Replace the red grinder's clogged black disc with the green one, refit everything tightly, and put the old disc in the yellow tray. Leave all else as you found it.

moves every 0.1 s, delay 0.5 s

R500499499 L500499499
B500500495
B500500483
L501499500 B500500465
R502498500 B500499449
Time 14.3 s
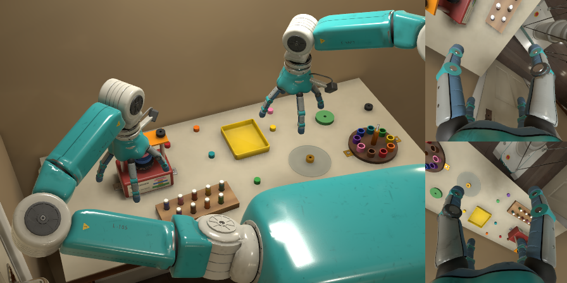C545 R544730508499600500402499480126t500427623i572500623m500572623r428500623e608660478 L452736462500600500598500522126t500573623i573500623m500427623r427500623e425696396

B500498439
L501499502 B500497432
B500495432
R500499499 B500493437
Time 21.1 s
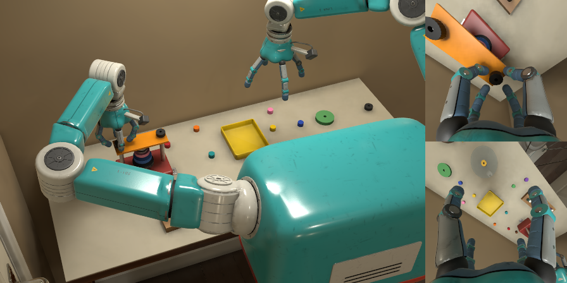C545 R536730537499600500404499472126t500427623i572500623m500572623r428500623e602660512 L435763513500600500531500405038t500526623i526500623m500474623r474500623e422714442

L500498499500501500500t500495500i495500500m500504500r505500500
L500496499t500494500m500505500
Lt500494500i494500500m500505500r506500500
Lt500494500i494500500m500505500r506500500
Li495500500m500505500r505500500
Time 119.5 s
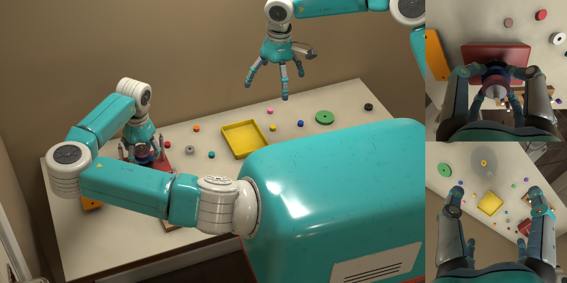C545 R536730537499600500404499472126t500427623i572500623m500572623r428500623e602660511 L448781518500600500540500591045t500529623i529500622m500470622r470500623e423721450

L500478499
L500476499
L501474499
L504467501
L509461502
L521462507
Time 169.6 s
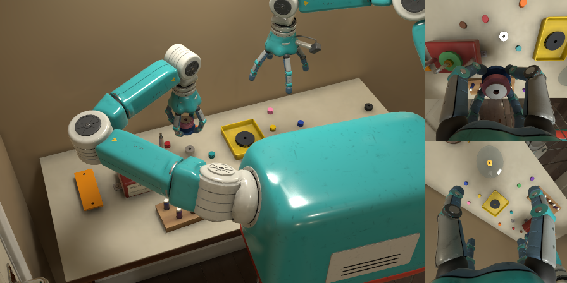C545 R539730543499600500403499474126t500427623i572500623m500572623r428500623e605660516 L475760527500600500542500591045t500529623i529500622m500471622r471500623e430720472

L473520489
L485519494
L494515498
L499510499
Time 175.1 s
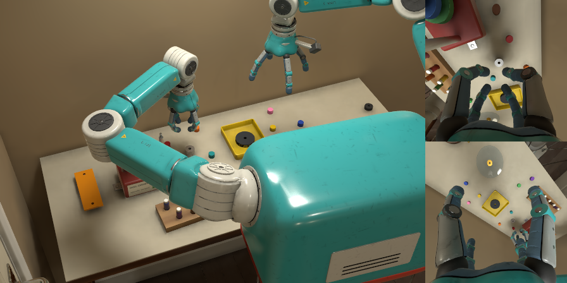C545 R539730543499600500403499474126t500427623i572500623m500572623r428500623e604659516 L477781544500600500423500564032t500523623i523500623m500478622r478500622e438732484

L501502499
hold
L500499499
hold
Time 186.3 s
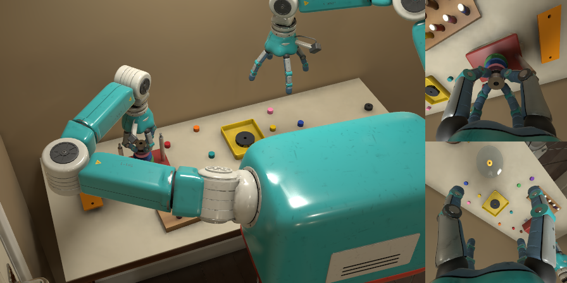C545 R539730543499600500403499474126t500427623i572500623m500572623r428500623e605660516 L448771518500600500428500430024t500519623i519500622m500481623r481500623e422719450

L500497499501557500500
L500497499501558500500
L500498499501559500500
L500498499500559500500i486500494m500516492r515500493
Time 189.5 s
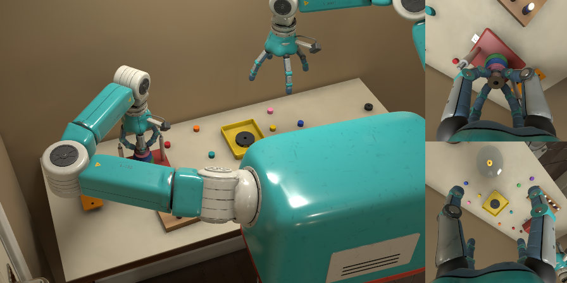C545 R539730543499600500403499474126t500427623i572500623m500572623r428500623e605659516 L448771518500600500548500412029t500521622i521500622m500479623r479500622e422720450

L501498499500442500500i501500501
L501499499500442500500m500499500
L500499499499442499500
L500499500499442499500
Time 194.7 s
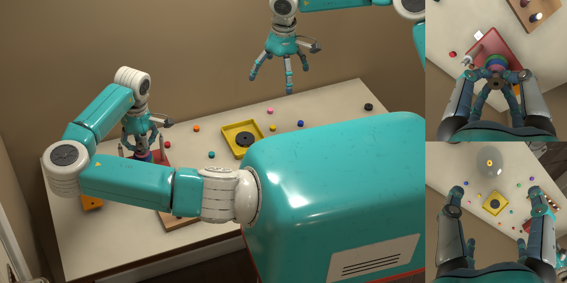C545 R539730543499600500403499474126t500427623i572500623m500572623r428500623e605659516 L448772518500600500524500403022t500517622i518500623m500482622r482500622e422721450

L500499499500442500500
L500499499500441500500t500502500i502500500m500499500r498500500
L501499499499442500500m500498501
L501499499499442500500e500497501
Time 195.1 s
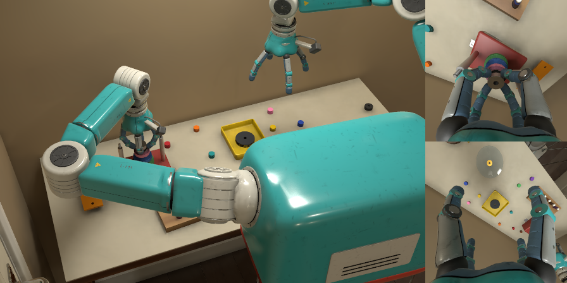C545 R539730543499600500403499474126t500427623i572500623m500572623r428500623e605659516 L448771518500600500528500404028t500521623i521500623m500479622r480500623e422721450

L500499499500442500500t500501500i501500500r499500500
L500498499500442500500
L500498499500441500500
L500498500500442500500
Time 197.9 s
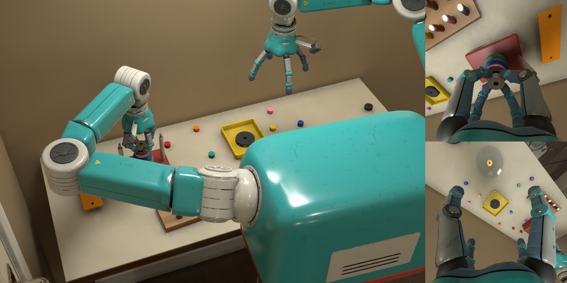C545 R539730543499600500403499474126t500427623i572500623m500572623r428500623e605659517 L448772518500600500427500431023t500518622i518500622m500482622r482500622e422719450

L500497499500558500500t500490495i483500492m500516492
L500497499501558500500t500489495i482500491m500517491r517500492
L500497499501559500500t500489494i482500490r517500491
L500497499501558500500t500488494i481500490m500518490r518500491
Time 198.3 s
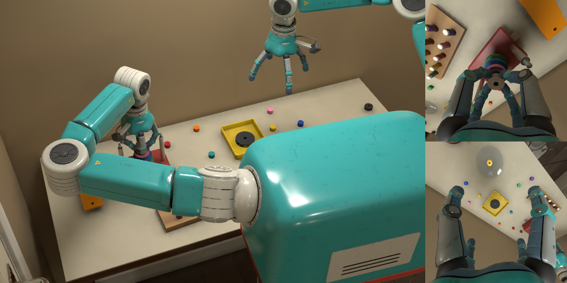C545 R539730543499600500403499474126t500427623i572500623m500572623r428500623e605659517 L448772518500600500400500491022t500518622i518500622m500482622r482500622e422719450

L500497499501558500500r518500490
L500497499501559500500m500519490r519500490
L500497499501558500500t500487493i481500489
L500497499501558500500i480500489m500519489r520500489
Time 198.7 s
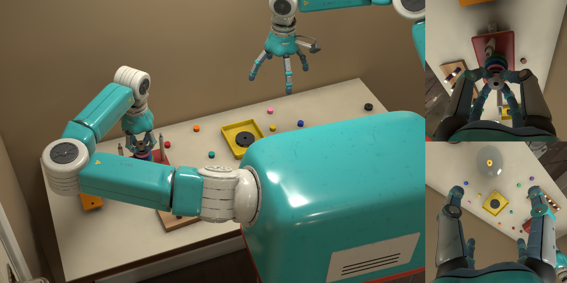C545 R539730543499600500403499474126t500427623i572500623m500572623r428500623e605659517 L448772518500600500437500578022t500517622i517500622m500482622r482500622e422719450

L500497499501558501500e500498501
L500497499501558501500
L500497499500558500500
L500497499500558500500
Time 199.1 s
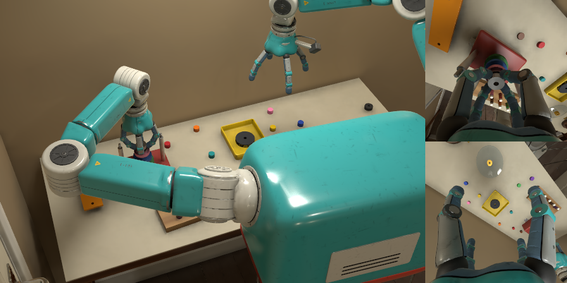C545 R539730543499600500403499474126t500427623i572500623m500572623r428500623e605659517 L448772518500600500508500600022t500517622i517500622m500482622r482500622e422720450

L500497499501558500500
L500497499501559500500
L500497499500558500500
L500497499500559500500
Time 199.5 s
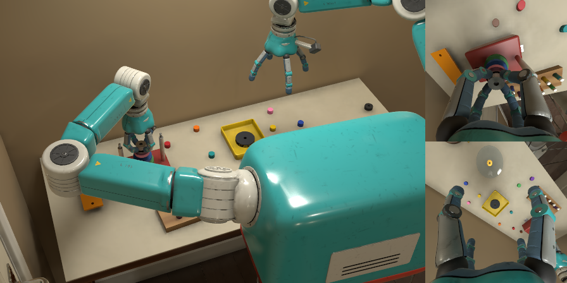C545 R539730543499600500403499474126t500427623i572500623m500572623r428500623e605659517 L448772518500600500581500558022t500518622i517500622m500482622r482500622e422720450

L500497499501558500500
L500497499501558500500e499496499
L500497499501559500500t500490495i484501492m500514493r515501492
L500497499501558500500t500496499i494500498m500505498r505500498
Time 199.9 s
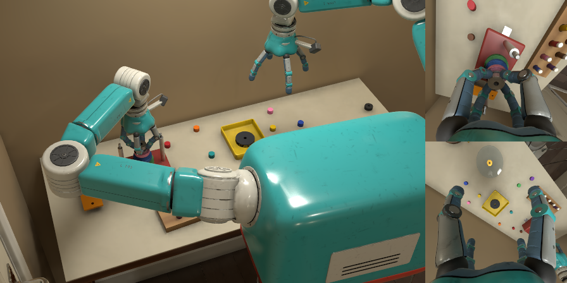C545 R539730543499600500403499474126t500427623i572500623m500572623r428500623e605659516 L448772518500600500597500476022t500518622i517500622m500482622r482500622e422721450

L500497499500551500500t500501500i501500500m500499500r499500500
L500497500500510501500t500502500i502500500m500498500r498500500
L500497500500467500500t500503500i503500500m500497500r497500500
L500498499500446500500t500503500r497500500
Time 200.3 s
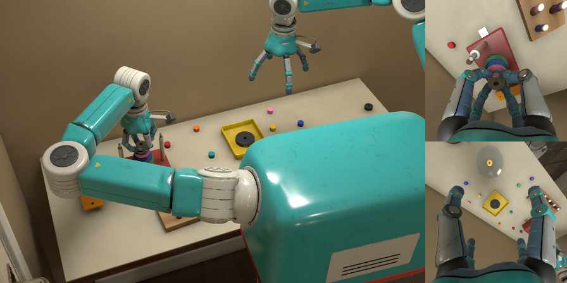C545 R539730543499600500403499474126t500427623i572500623m500572623r428500623e605660516 L448772518500600500544500410022t500518622i517500622m500482622r482500622e422720450

L500499499499442500500t500502499i501500499m500498500
L501499499499442500500t500501500i502500500m500498500r498500500
L501499499500442500500t500501500i503500500m500498500r498500500
L500499499500441500500t500502500
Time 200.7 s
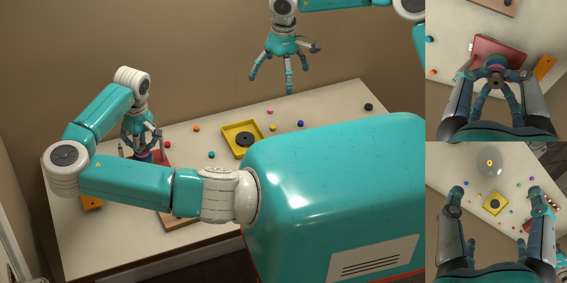C545 R539730543499600500403499474126t500427623i572500623m500572623r428500623e605660516 L448771518500600500507500400027t500520623i520500623m500480622r480500622e422720450

L500499499500441500500t500502500m500498500
L500499499500442500500t500501501r499500501
L500499499500442500500
L500498499499441500500e499496500
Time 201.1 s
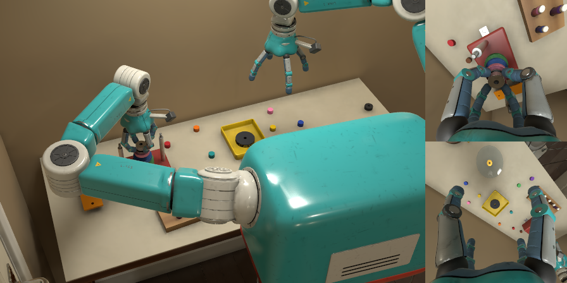C545 R539730543499600500403499474126t500427623i572500623m500572623r428500623e605660516 L448771518500600500586500449032t500523622i522500623m500477623r477500622e422720450

L501498499499442499500m500500501
L501499500500442500500
L500500499500442500500
L500499499500442500500
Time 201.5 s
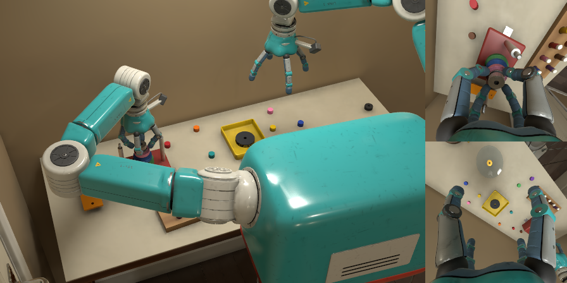C545 R539730543499600500403499474126t500427623i572500623m500572623r428500623e605660516 L448771518500600500594500533035t500524623i524500623m500476623r476500623e422720450

L500498499500442500500
L501498500499442500500
L501498500499442500500
L500499499500442500500
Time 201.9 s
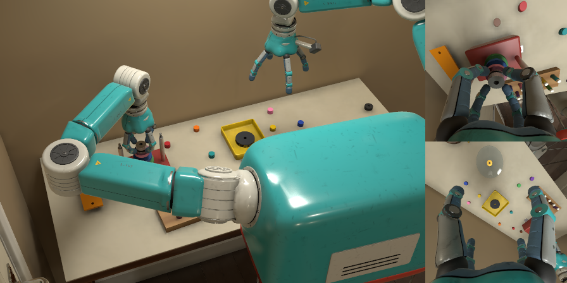C545 R539730543499600500403499474126t500427623i572500623m500572623r428500623e605660516 L448772518500600500545500589035t500524623i524500623m500475623r476500623e422719450

L500499499500442500500
L500498499500441500500
L501498500499441500500
Re501500500 L500499500499442500500e500496501
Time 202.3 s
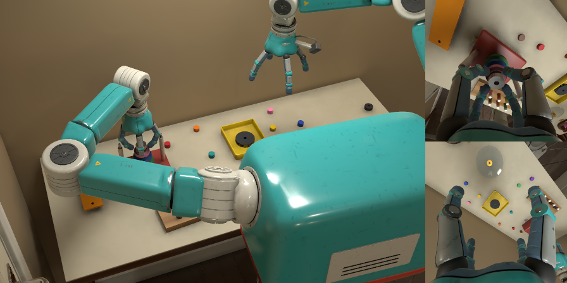C545 R539730543499600500403499474126t500427623i572500623m500572623r428500623e605660516 L448771518500600500462500592035t500524623i524500623m500476624r476500623e422719450

L500499499500442500500t500495500i496500500m500505500r505500500
L500498499500442500500t500494500i495500500m500506500
L501499499499446500500t500494500i495500500m500506500r506500500
L501499499499466500500t500498499i499500499m500502499r502500499
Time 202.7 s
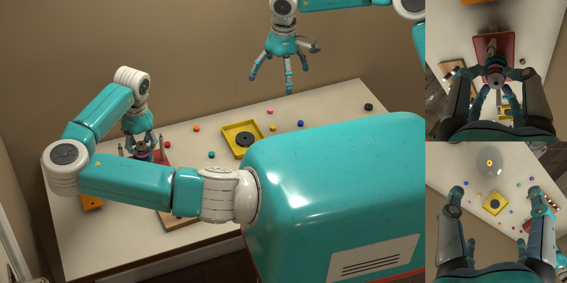C545 R539730543499600500403499474126t500427623i572500623m500572623r428500623e605660516 L448771518500600500402500519035t500524623i524500623m500476624r476500623e422719450

L500499499500488500500t500494497i493500497m500509496r508500497
Lt500489494i485500493m500516492r515500492
Lt500485492i479500489m500522488r521500489
L500498499500504500500t500482490i476500486m500526484r524500485
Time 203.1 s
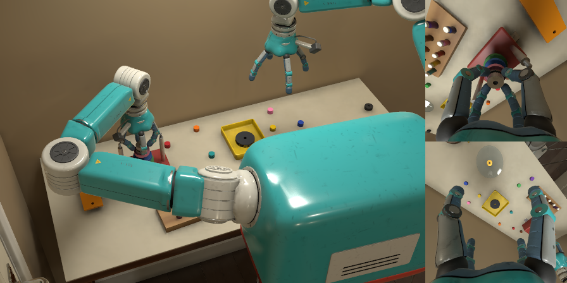C545 R539730543499600500403499474126t500427623i572500623m500572623r428500623e605660517 L448771518500600500415500447027t500520624i521500623m500479624r479500623e422718450

L500497499500524500500t500475484i467500476m500535474r533500476
L500497499501546500500t500475483i466500474m500535473r534500474
L501497499501556500500
L501497499501558500500
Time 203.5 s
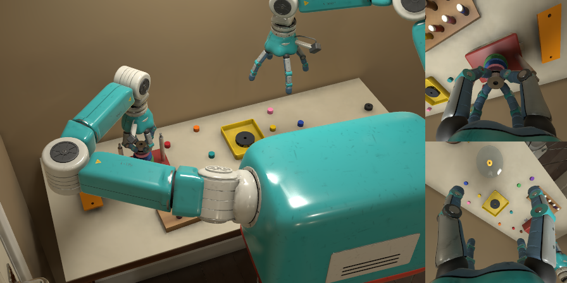C545 R539730543499600500403499474126t500427623i572500623m500572623r428500623e605660517 L448772518500600500427500431023t500518622i519500622m500482623r482500622e422718450

L501497499500558500500m500536472
L501497499500558500500
L500497499501558500500
L500497499501559500500
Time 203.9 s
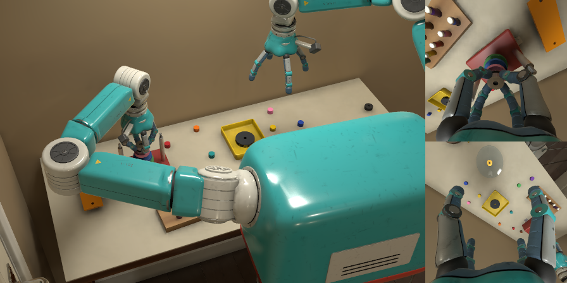C545 R539730543499600500403499474126t500427623i572500623m500572623r428500623e605660517 L448772518500600500405500470021t500516622i518500622m500482622r483500622e422719450

L500497499501558500500e499498499
L500497499501558500500
L500497499501559500500
L500497499501559500500
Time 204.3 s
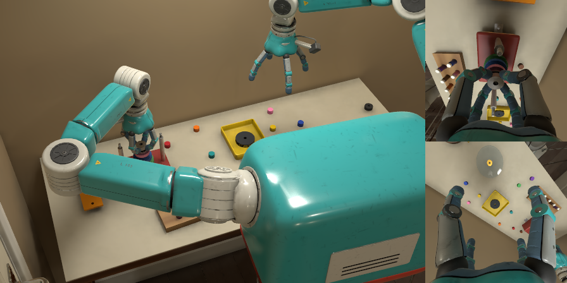C545 R539730543499600500403499474126t500427623i572500623m500572623r428500623e605660517 L448772518500600500415501553020t500516622i517500622m500482622r483500622e422720450

L500497499501559500500
L500497499501559500500
L499497499501558500500
L499496499501558500500
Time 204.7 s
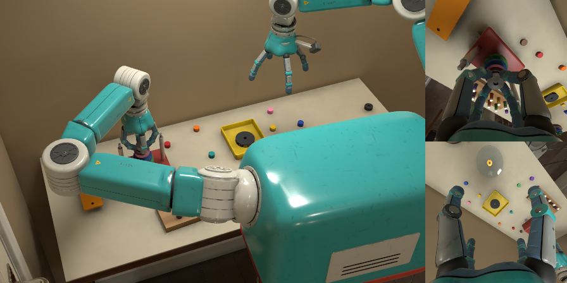C545 R539730543499600500403499474126t500427623i572500623m500572623r428500623e605659517 L448772518500600500497500600020t500516622i517500621m500483622r483500622e422720450

L499496499501559500500
Re500501500 L499497500501559500500e500497500
L500496500501558501500
L500496500501558500500
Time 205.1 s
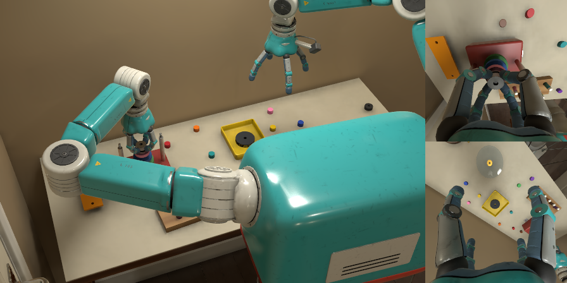C545 R539730543499600500403499474126t500427623i572500623m500572623r428500623e605659517 L448772518501600500567500574021t500516622i517500621m500483622r483500622e422720450

L500496500501559500500
L500496500501559500500
L500496500501559500500
L500496500501559500500
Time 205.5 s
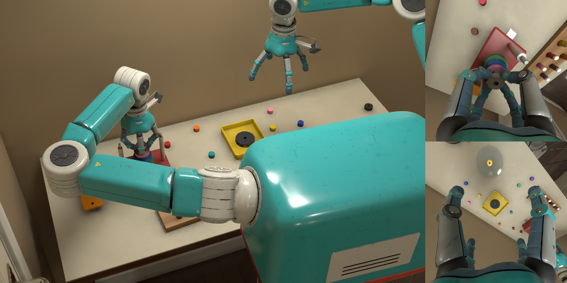C545 R539730543499600500403499474126t500427623i572500623m500572623r428500623e605660517 L448772518500600500600500497021t500517622i517500621m500483622r483500622e422720450

L500496500501559500500
L500496500500555500500
L500496500500535500500
L500496500501513500500
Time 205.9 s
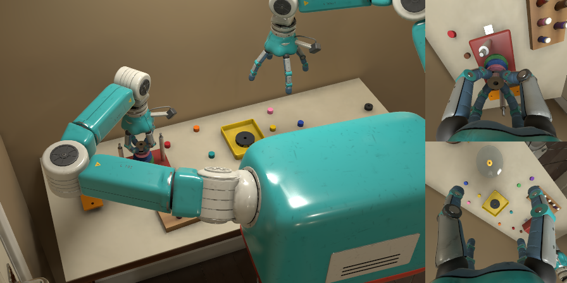C545 R539730543499600500403499474126t500427623i572500623m500572623r428500623e605660517 L448772518500600500563500422021t500517622i517500621m500483622r483500622e422721450

hold
L500496500500501500500
hold
hold
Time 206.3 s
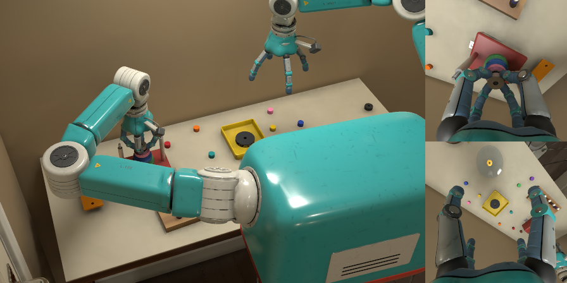C545 R539730543499600500403499474126t500427623i572500623m500572623r428500623e605660517 L448772518500600500488500401021t500517622i518500622m500483622r483500622e422721450

Lt500480488i473500482m500528481r527500482
Lt500493497i490500496m500511496r510500496
Lt500501500i501500500m500499500r499500500
Lt500502500i502500500m500498500r498500500
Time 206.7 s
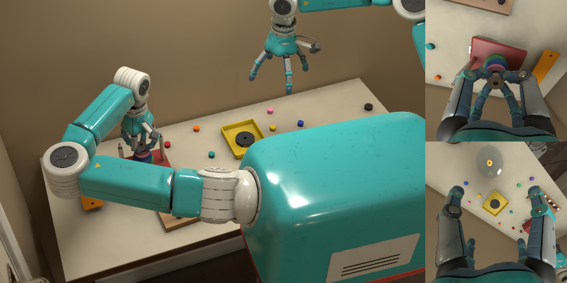C545 R539730543499600500403499474126t500427623i572500623m500572623r428500623e605660517 L448772518500600500483500401021t500517622i518500622m500483622r483500622e422721450

Lt500503499i502500499m500497499r497500499
L501497499t500502499i502500499m500497499r497500499
L501494499r498500500
L500491499i501500500m500498500r498500500
L499484498500498500500t500502501i501500501m500498501r498500501
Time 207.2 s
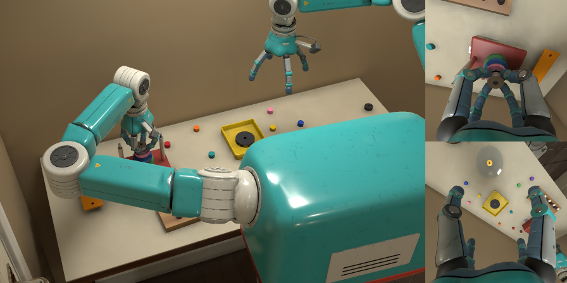C545 R539730543499600500403499474126t500427623i572500623m500572623r428500623e605660517 L448771518500600500483500401026t500520623i520500623m500481623r481500623e422721450

L498479498500493501500i502500501m500498501r497500501
L492477496500479501500t500502501
L486479494500463500500
L482483493500452499500t500501500m500499500e499487487
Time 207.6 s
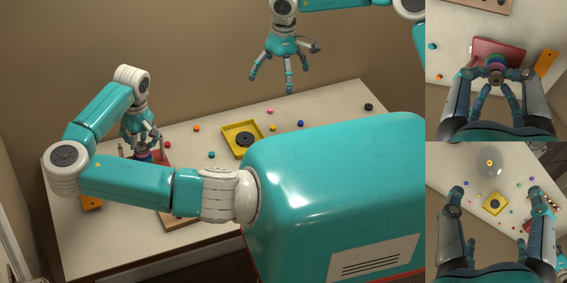C545 R539730543499600500403499474126t500427623i572500623m500572623r428500623e605660517 L448769518500600500483500402030t500522622i522500622m500478622r479500622e422720450

L479486493500446500500t500501500e500485488
L477490492499443500500e500488488
L476493491500442500500e499493485
L475497490500442500500e500493487
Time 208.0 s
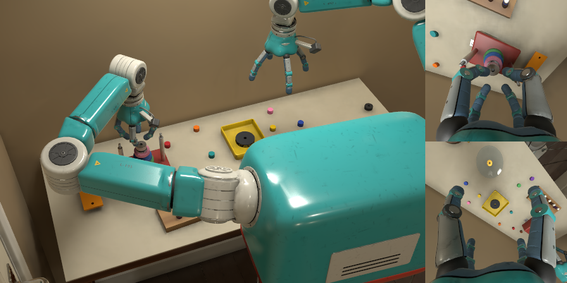C545 R539730543499600500403499474126t500427623i572500623m500572623r428500623e605660517 L444761516500600500514500401034t500523623i524500623m500476623r477500623e422716448

L475500491500442500500
L476503492500443500500
L477506492500442500500
L478510491499442500500
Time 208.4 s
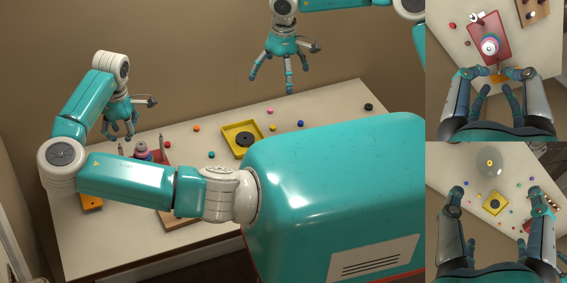C545 R539730543499600500403499474126t500427623i572500623m500572623r428500623e605659517 L435756513500600500582500443035t500524623i524500623m500476623r476500623e422711442

L479513492500442500500
L481516493500442500500
L484518494500442500500
L487520495500442500500
